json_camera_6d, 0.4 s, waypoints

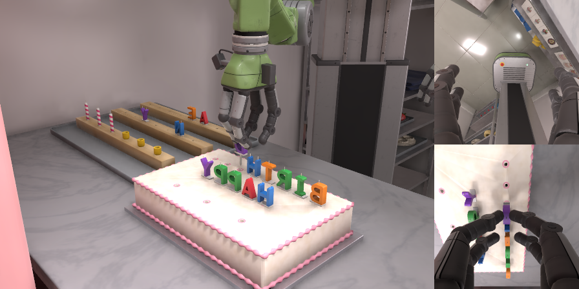R 54 -14 798, 0 93 36, 75 -24 62, 5, tips 18 -10 147, 18 11 147, -18 19 147, -18 -19 147. L 507 -97 938, 1 93 36, -100 0 5, 126, tips 18 74 147, 18 -74 147, -18 -74 147, -18 74 147. Base. Camera 414, -1 -93 -36
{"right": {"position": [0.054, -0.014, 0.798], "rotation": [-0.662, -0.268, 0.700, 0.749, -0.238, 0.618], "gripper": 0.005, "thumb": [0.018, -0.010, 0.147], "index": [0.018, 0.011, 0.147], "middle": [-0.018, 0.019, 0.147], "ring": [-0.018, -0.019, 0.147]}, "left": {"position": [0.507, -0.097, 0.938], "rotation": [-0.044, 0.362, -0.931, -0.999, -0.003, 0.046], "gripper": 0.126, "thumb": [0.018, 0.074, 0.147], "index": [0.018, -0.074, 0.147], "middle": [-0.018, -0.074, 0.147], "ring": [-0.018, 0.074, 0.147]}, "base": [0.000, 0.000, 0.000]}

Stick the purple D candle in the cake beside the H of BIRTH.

{"right": {"position": [0.055, -0.003, 0.802], "rotation": [-0.662, -0.269, 0.699, 0.749, -0.238, 0.618], "gripper": 0.000, "thumb": [0.018, -0.003, 0.145], "index": [0.018, 0.001, 0.143], "middle": [-0.018, 0.019, 0.147], "ring": [-0.018, -0.019, 0.147]}, "left": {"position": [0.507, -0.097, 0.937], "rotation": [-0.045, 0.361, -0.931, -0.999, -0.004, 0.046], "gripper": 0.126, "thumb": [0.018, 0.074, 0.147], "index": [0.018, -0.074, 0.147], "middle": [-0.018, -0.074, 0.147], "ring": [-0.018, 0.074, 0.147]}, "base": [0.000, 0.000, 0.000]}
